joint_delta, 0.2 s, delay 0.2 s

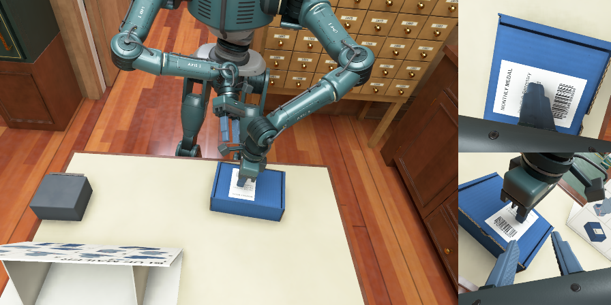R joints 71 5 -108 109 7 -86 53, 425 97 169, 80 26 -54, 58 -53 62, 44. L joints 81 34 -108 84 86 -58 -35, 515 153 84, 8 -14 -99, -100 -7 -7, 0. Torso joints 441. Base. Camera 1065 163 809, -67 -7 -74, -19 98 8

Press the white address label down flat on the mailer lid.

R460562604517550480610506 L497499500499500501499500 B500500500
